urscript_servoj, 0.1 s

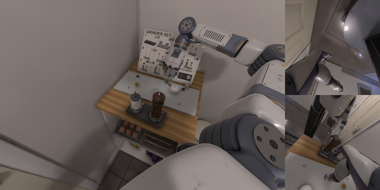R joints 108 85 -103 92 129 -100 -96, 393 -445 1043, 0 1 -100, -31 95 1, 71, tips 15 4 124, 24 89 125, 6 90 125, -10 41 65, -21 39 59. L joints 20 33 -83 81 58 -92 70, 118 216 583, -98 2 -21, -20 -46 87, 96, tips 15 12 123, 21 -106 124, 4 -106 125, -13 -107 122, -28 -104 102. Torso joints 701. Base. Head -37 47. Camera 114 -48 1413, 55 -41 -73, -60 -80 0
servoj([1.8772, 1.4772, -1.7998, 1.6043, 2.2549, -1.7415, -1.6761]) # right
rq_move(67) # right
set_thumb([0.015, 0.004, 0.124]) # right
set_index([0.024, 0.089, 0.125]) # right
set_middle([0.006, 0.090, 0.125]) # right
set_ring([-0.010, 0.041, 0.065]) # right
set_little([-0.021, 0.039, 0.059]) # right
servoj([0.3438, 0.5829, -1.4450, 1.4056, 1.0139, -1.6038, 1.2223]) # left
rq_move(0) # left
set_thumb([0.015, 0.012, 0.123]) # left
set_index([0.021, -0.106, 0.124]) # left
set_middle([0.004, -0.106, 0.125]) # left
set_ring([-0.013, -0.107, 0.122]) # left
set_little([-0.028, -0.104, 0.102]) # left
set_torso([0.701])
set_base([0.000, 0.000, 0.0000])
set_head([-0.6449, 0.8196])

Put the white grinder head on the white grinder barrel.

servoj([1.7902, 1.4344, -1.8297, 1.4310, 2.2237, -1.7304, -1.8540]) # right
rq_move(66) # right
set_thumb([0.015, 0.003, 0.124]) # right
set_index([0.024, 0.090, 0.125]) # right
set_base([0.000, 0.000, 0.0002])
